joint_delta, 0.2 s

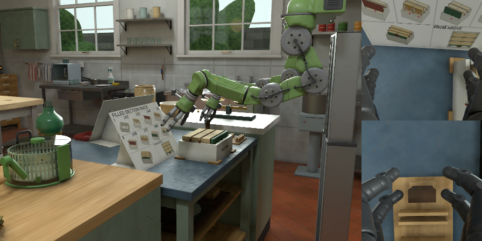R joints 29 0 58 39 35 -88 94, 597 -443 121, 42 -6 -91, -14 -99 0, 58, tips 18 -37 147, 18 36 147, -18 37 147, -18 -37 147. L joints -4 -27 83 51 26 -86 113, 609 152 205, 57 -6 -82, -11 -99 0, 126, tips 18 71 147, 18 -71 146, -18 -74 146, -18 74 147. Torso joints 825. Base. Camera 81 1676 520, 30 -94 -18, -95 -31 0

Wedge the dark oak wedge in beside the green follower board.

R500500500500500500500482t500511500i500489500m500489500r500511500 Li500500500m500500500r500501500 B500500500
